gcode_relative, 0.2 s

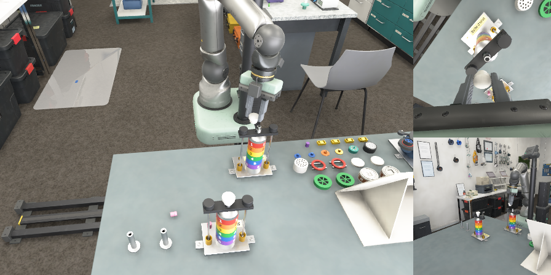R -23 450 256, 9 11 -99, -76 65 0, 30. Camera 188 1133 789, -7 -74 -66, -100 10 0

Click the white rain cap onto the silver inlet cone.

G91 G1 X-16.3 Y-5.7 Z-10.7 A0.0 B0.0 C0.0 S0.0
